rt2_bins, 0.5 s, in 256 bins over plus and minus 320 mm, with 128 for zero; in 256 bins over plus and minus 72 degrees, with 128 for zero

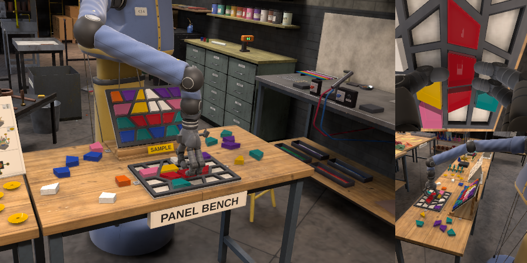R 891 -349 29, 2 -1 -100, 97 -24 2, 39, tips 0 -31 159, 15 30 160, -15 30 160. Base. Camera 1917 -1290 693, -68 65 -34, 68 74 6

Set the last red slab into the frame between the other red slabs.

0 128 128 128 128 128 128 180 128 122 130 128 132 129 128 132 129 128 128 128
